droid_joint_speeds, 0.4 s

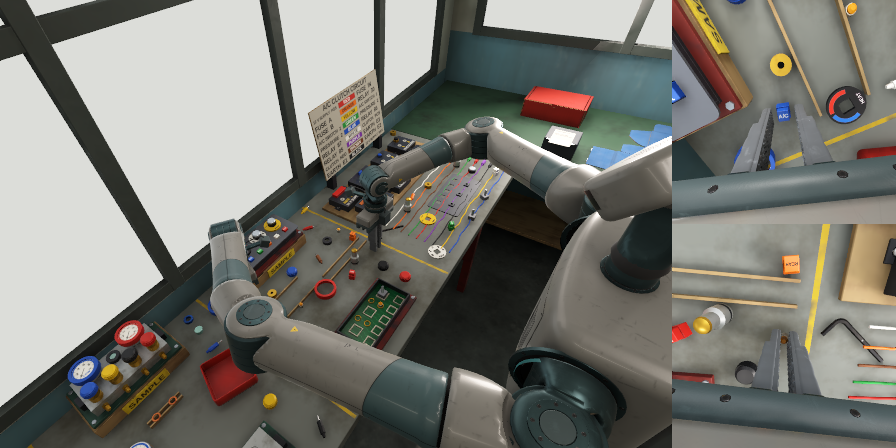R joints 81 41 -93 101 -98 83 64, 605 -223 20, 0 0 -100, -6 -100 0, 10. L joints 87 15 -101 50 -85 79 -73, 789 158 35, 1 0 -100, -95 31 0, 30. Torso joints 717. Camera 166 483 907, 47 -56 -69, -81 -59 -7

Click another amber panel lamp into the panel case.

[0.25, -0.04, 0.11, 0.16, 0.24, 0.24, 0.18, 1.00, 0.00, 0.00, 0.00, 0.00, 0.00, 0.00, 0.00, 0.77, 0.001]
